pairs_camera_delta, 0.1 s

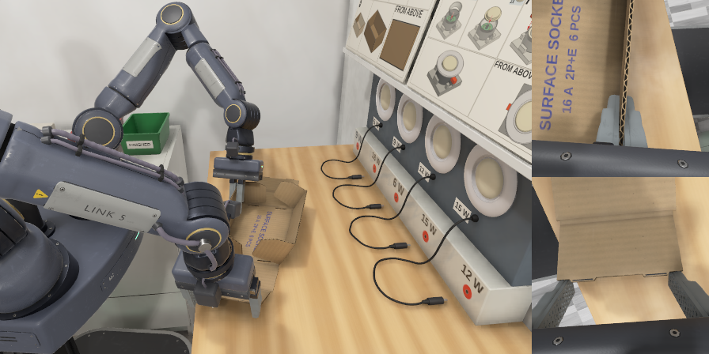R -70 210 607, 6 72 69, 98 10 -19, 98. L -72 77 880, -7 99 8, -98 -9 19, 2. Base. Camera 517, -1 -87 -49

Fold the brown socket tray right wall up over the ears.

R: position x=+0 y=-1 z=+2 rotation rx=+0.4 ry=+0.2 rz=-0.1 grip=-1 | L: position x=-1 y=+5 z=+1 rotation rx=-0.9 ry=-0.1 rz=+0.5 grip=-2 | base forward=+0 left=+0 turn_left=+0.0
